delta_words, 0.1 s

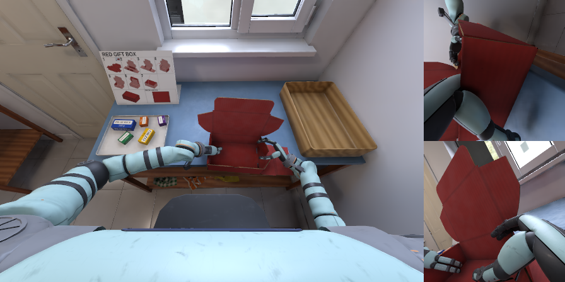R 221 579 289, -99 15 2, -2 -24 97, 59, tips 12 3 104, 18 72 105, 4 77 105. L -4 632 317, 2 83 56, -100 -1 4, 67, tips 14 5 103, 18 -76 105, 3 -74 105. Base. Head 0 56. Camera 1410, 0 87 50, 100 0 0

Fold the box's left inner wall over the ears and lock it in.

R down 1 away 1 tipaway 0 close 7t501506500i500499500m499497500 L left 3 down 10 away 3 tipaway 2 close 5t499494501i500499500m500498500 B500500500
